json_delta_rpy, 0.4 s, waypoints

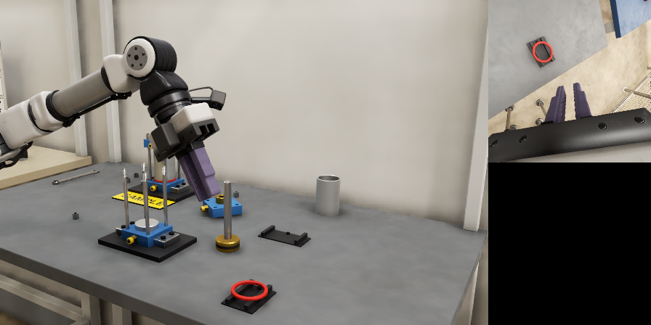R 628 6 199, 21 -47 -86, 28 -81 51, 14. Base. Camera 330 -659 430, 46 85 -25, 88 -48 0

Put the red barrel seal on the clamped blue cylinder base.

{"arm": {"position": {"x": 46.2, "y": 40.9, "z": -156.8}, "rotation": {"roll": -14.8, "pitch": -3.3, "yaw": 9.7}}}
